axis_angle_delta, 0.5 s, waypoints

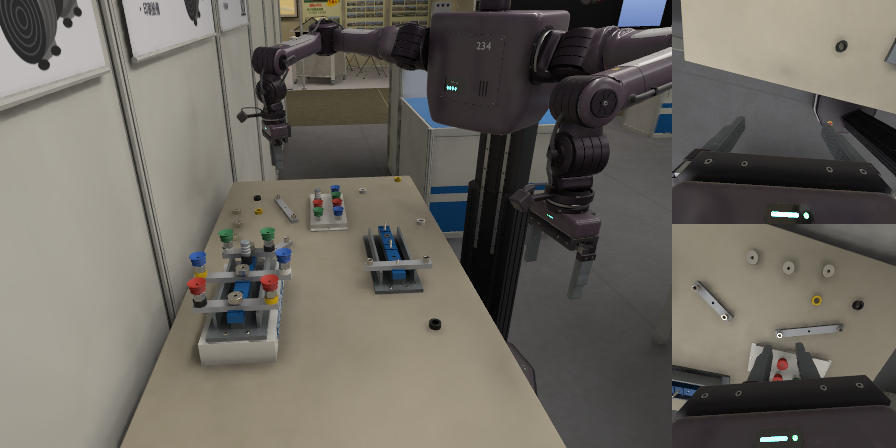R 407 -438 189, 0 0 -100, -35 -94 0, 33. L 435 382 191, 0 0 -100, -52 -86 0, 110. Base. Camera 1149 624 609, -61 -66 -44, -73 68 -2

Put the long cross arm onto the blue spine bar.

right position: -2.4 -2.2 -4.6; rotation: 0.00 0.00 -1.00 29.1; gripper: 3.7
left position: 0.1 0.0 0.0
base: 0.0 0.0 0.0
